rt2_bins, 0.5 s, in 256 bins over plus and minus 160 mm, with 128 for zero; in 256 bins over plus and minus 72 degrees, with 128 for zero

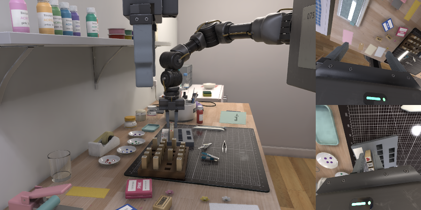R 498 -445 766, 0 1 -100, -100 4 0, 24. L 559 298 1071, 0 0 -100, 0 -100 0, 110. Base. Camera 537 675 1106, 2 -98 -22, -100 -2 -2

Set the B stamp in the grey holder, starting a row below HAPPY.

0 139 171 165 128 128 147 199 128 128 128 128 128 128 0 128 128 128
